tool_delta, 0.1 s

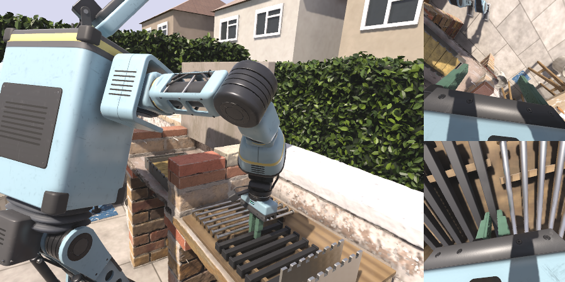R 153 468 685, -1 100 1, -52 -1 86, 14. L -563 106 1220, 0 100 0, -91 0 41, 110. Base. Camera 506, 1 26 97, 100 -5 0

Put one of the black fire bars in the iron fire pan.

R500500489500500500486
